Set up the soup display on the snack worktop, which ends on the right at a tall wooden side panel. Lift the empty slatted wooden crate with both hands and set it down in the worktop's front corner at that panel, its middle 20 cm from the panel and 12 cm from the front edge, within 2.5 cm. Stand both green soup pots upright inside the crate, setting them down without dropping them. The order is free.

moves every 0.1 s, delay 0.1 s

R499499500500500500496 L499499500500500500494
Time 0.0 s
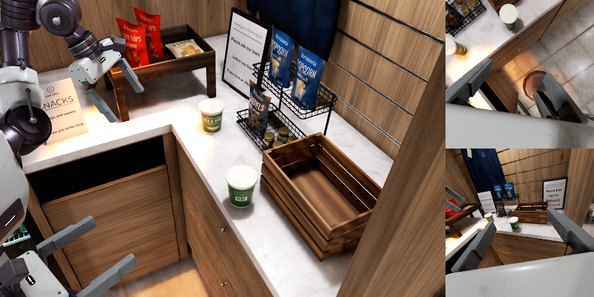C542 R454623338568507573573493432104e385653240 L440627435543590494460513409104e367575485

R502501501500501500500 L502503504500499499500
R506504503500502501490 L507508511500498499484
R514508506499504502500 L515515521499496498500
R521511509499506503489 L524521530499493496479e510516514
R528515512499508504500 L529527536499492495500e507517513
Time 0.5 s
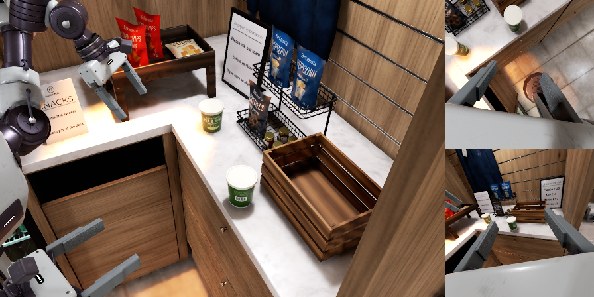C542 R457625339571509570571494430092e388653241 L445631440545589494464512408084e369578487

R532519513499510505486 L531529540499491495480e504515511
R534520512499511506500 L531529541499490494500e508518513
R534520512499511506486 L532529540499490494483e509516511
R534520512498511506500 L533529540499490494500e513520512
R535521512498512505488 L534530540499490494485e518524513
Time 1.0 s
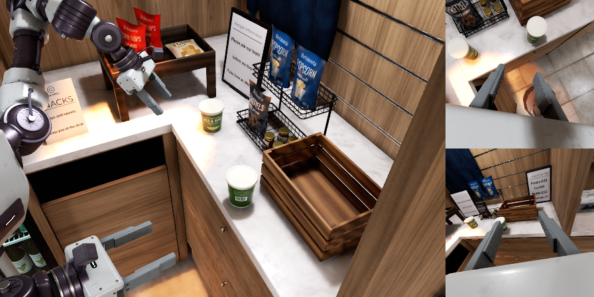C542 R474635345580517557558498419067e403654252 L461646460552585500479512403052e373587494

R535520512499512505500 L536529538500490494500
R534521512499511506491 L537529536500490494492
R534520511499511506500 L539528534499490494500
R534520511499511505493 L541527532499490493500
R534520511499511505500 L544526527500490494500
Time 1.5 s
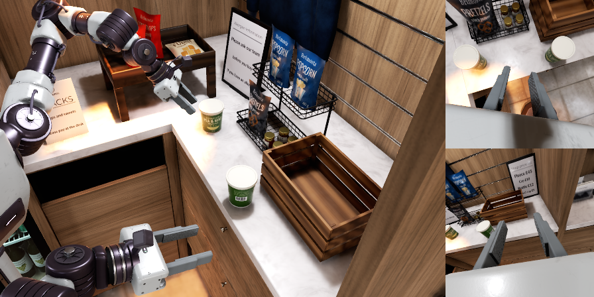C542 R493645352587526541542501409051e417655267 L480661478559580507496511401036e383599500

R534521511499512506495 L548525521500489494500
R534520511498512506500 L553521512499489494500
R534520511499511505496 L556516503499489493500
R533520511499511505500 L556512494499489493500
R532520510499511505500 L556508487499489493500
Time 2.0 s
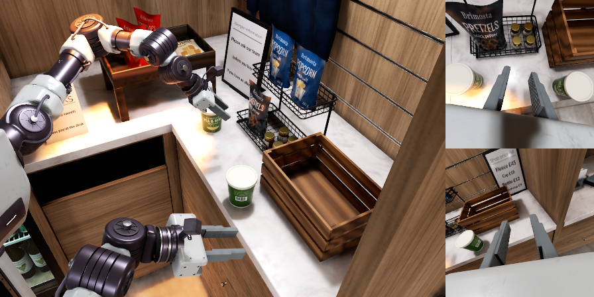C542 R510656358590535524525502403039e426656283 L506672485564575516514509401036e403613502

R532519511499511505500 L555506483499489493500e568572473
R533520511499511505497 L554504479499489494500e564555466
R532519511499511505500 L553500474499490494500e558531461
R530518510499511505500 L552497471499490494500e553518459
R527516510499510505500 L549496471499490494500
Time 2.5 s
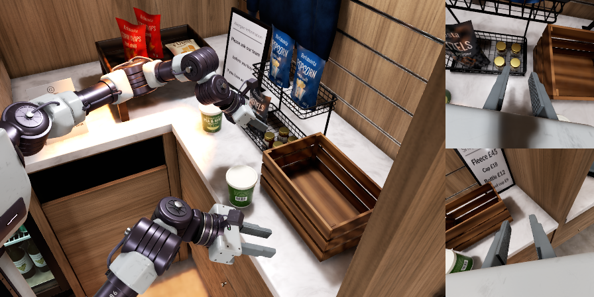C542 R528667364589545506506501400036e432653300 L533675476567569525532504405036e433639489

R524514509500509504500 L546496473500491494500
R518510507500507503500 L537497478500493495500
R512507504500505502500 L526497484500495496500
R505503501 L514497491500496497500
L504497496500498498500
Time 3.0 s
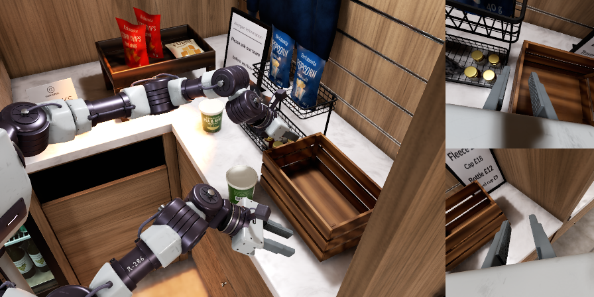C542 R538673368586550494494500400036e436647317 L553675466568565533543501410036e451644472

R498499499 L499497498
hold
hold
hold
hold
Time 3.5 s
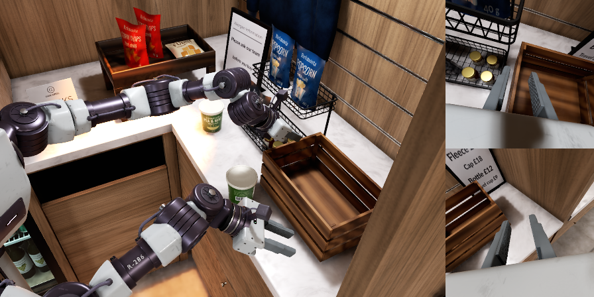C542 R538673368586550494493500400036e436646318 L553675465569564534544500410036e452644470

R497498499 L497497498
R496497499
L497497498
hold
hold
R498499499 L501506501
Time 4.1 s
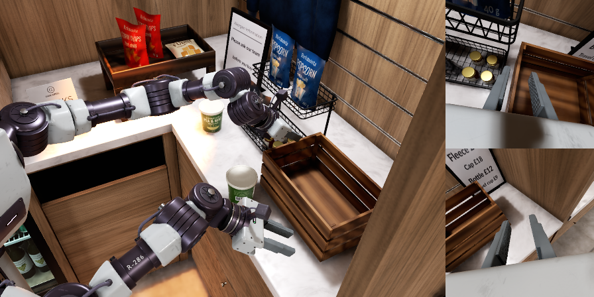C542 R538673368586550494493500400036e436646318 L553674465569564534544500410036e452644471

L505514503
L509523506
L511526506500500500492
L510523505
L507516503
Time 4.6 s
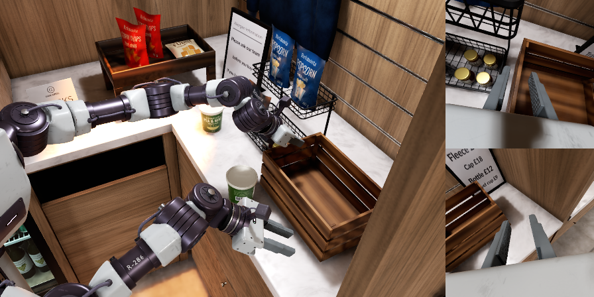C542 R538673368586550494493500400036e436647318 L557682467568565534544500410036e452646470

L502508501
hold
hold
L498498499500500499472
hold
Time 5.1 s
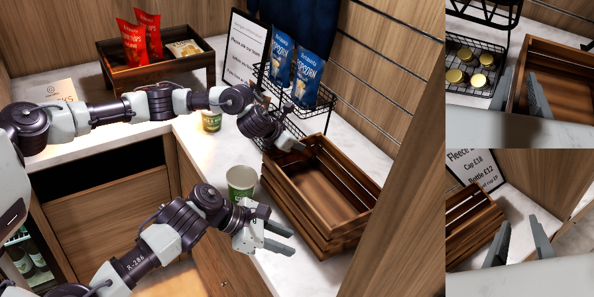C542 R538673368586550494493500400036e436647318 L559687468569564534544500410028e452648470

hold
hold
hold
hold
hold
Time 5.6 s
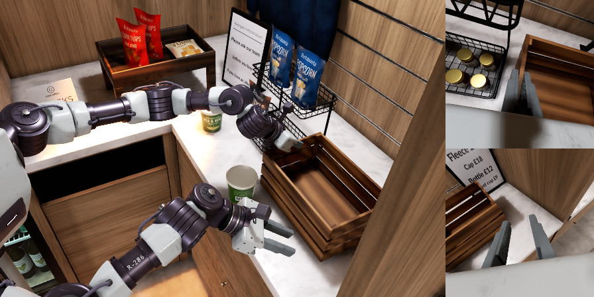C542 R538673368586550494493500400036e436647318 L559687468569564534544500410008e451648470

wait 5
L497498498
hold
hold
hold
L503498495500503500500
L509498490500507500500
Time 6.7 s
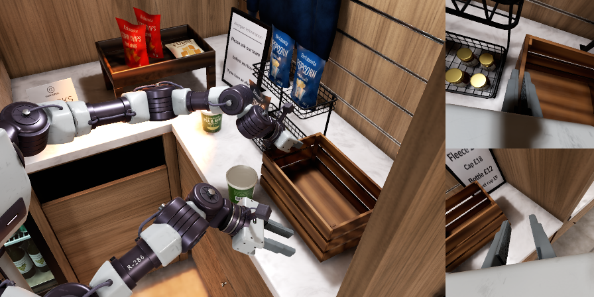C542 R538673368586550494493500400036e436647318 L559687468569564534544500410008e451648470

L513497484500511500500
L515497479500513500500
L513497475499515500500
L509497475500515500500
L505497474500516500500
